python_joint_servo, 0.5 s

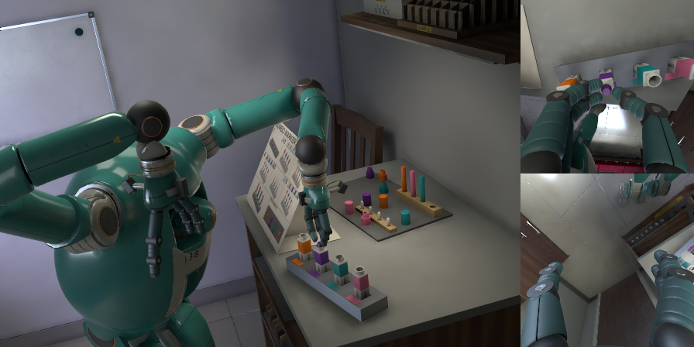R joints 31 125 19 119 135 -96 -47, 307 -314 346, 0 0 -100, 0 100 0, 126, tips 0 -75 146, 12 74 147, -12 74 147. L joints 109 61 -84 116 -82 80 28, 423 123 128, 0 1 -100, 64 -77 -1, 13, tips 0 15 146, 12 -15 147, -12 -14 146. Torso joints 440. Base. Camera 861 -1082 832, -40 84 -37, 92 37 -14
right.servo_j([0.533, 2.185, 0.328, 2.080, 2.356, -1.683, -0.818])
right.gripper.move(0.126)
right.move_thumb(0.000, -0.075, 0.146)
right.move_index(0.012, 0.074, 0.147)
right.move_middle(-0.012, 0.074, 0.147)
left.servo_j([1.905, 1.063, -1.471, 2.029, -1.437, 1.397, 0.483])
left.gripper.move(0.013)
left.move_thumb(0.000, 0.015, 0.146)
left.move_index(0.012, -0.015, 0.147)
left.move_middle(-0.012, -0.014, 0.146)
torso.move(0.440)
base.move(0.000, 0.000, 0.000)

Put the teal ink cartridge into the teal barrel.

right.servo_j([0.512, 2.187, 0.325, 2.083, 2.352, -1.668, -0.824])
left.servo_j([1.889, 1.245, -1.468, 1.955, -1.410, 1.432, 0.241])
left.gripper.move(0.032)
left.move_thumb(0.000, 0.025, 0.146)
left.move_index(0.012, -0.024, 0.146)
left.move_middle(-0.012, -0.024, 0.147)
torso.move(0.443)
